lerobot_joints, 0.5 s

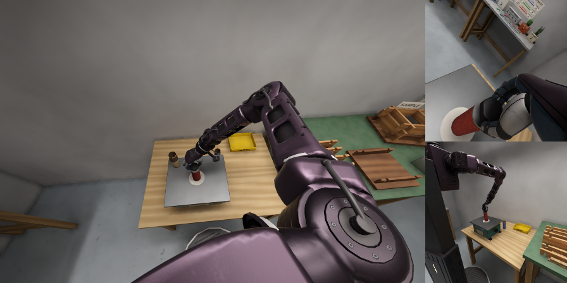R joints 85 33 -137 90 -31 13 99, 443 -85 305, 0 0 -100, 14 99 0, 34, tips 12 16 104, 18 63 106, 3 62 105, -11 56 102, -23 58 92. Torso joints 916. Base. Head -25 53. Camera 118 -35 929, 54 -25 -80, -42 -91 0
{"j1.pos": 85.1, "j2.pos": 33.3, "j3.pos": -136.7, "j4.pos": 90.2, "j5.pos": -31.3, "j6.pos": 13.3, "j7.pos": 99.1, "grip.pos": 43, "thumb_x.pos": 12.2, "thumb_y.pos": 15.7, "thumb_z.pos": 104.3, "index_x.pos": 18.2, "index_y.pos": 63.3, "index_z.pos": 105.6, "middle_x.pos": 3.5, "middle_y.pos": 61.8, "middle_z.pos": 105.0, "ring_x.pos": -10.6, "ring_y.pos": 55.8, "ring_z.pos": 101.8, "little_x.pos": -23.1, "little_y.pos": 57.7, "little_z.pos": 92.0, "t1.pos": 916.2, "forward.pos": 0.0, "left.pos": 0.0, "turn_left.pos": 0.0, "pan.pos": -24.9, "tilt.pos": 53.2}

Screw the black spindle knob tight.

{"j1.pos": 79.8, "j2.pos": 34.0, "j3.pos": -132.1, "j4.pos": 110.0, "j5.pos": 10.1, "j6.pos": -49.2, "j7.pos": 105.5, "grip.pos": 24, "thumb_x.pos": 15.9, "thumb_y.pos": 34.0, "thumb_z.pos": 100.3, "index_x.pos": 17.1, "index_y.pos": 51.6, "index_z.pos": 103.5, "middle_x.pos": 3.6, "middle_y.pos": 58.4, "middle_z.pos": 104.9, "ring_x.pos": -10.6, "ring_y.pos": 55.7, "ring_z.pos": 101.8, "little_x.pos": -23.1, "little_y.pos": 57.5, "little_z.pos": 91.9, "t1.pos": 916.5, "forward.pos": 0.0, "left.pos": 0.1, "turn_left.pos": 0.0, "pan.pos": -24.8, "tilt.pos": 53.2}
